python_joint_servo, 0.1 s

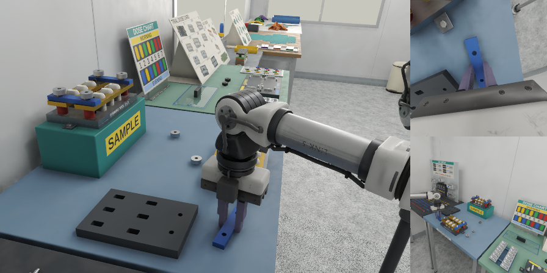R joints -87 92 88 121 87 91 73, 612 187 13, 0 0 -100, -96 28 0, 21. Torso joints 596. Base. Camera 596 683 429, 13 -89 -44, -99 -16 4
arm.servo_j([-1.520, 1.605, 1.535, 2.106, 1.522, 1.585, 1.268])
arm.gripper.move(0.021)
torso.move(0.596)
base.move(0.000, 0.000, 0.000)

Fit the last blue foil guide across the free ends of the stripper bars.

arm.servo_j([-1.519, 1.615, 1.519, 2.107, 1.505, 1.594, 1.265])
arm.gripper.move(0.000)
